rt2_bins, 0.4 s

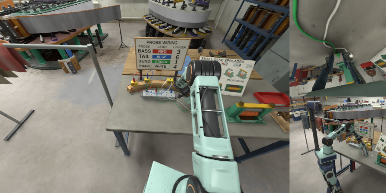R 601 -64 25, 4 -71 -71, 100 7 -1, 32. Base. Camera -6 163 711, 62 24 -74, 35 -94 0

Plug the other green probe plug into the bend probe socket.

0 128 128 126 128 128 128 255 128 128 128
